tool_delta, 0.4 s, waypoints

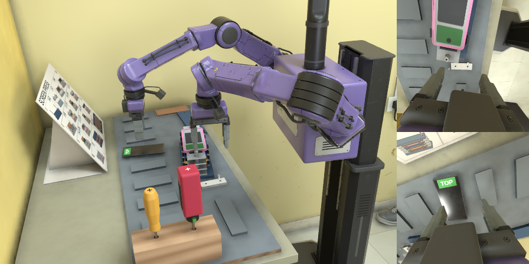R -237 579 1199, 0 100 0, -10 0 99, 76. L 2 528 979, -1 100 1, 100 1 9, 77. Base. Camera 662, -3 45 89, 100 6 0

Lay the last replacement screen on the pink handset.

R496469514500500500500 L424528529499499500500 B500500500
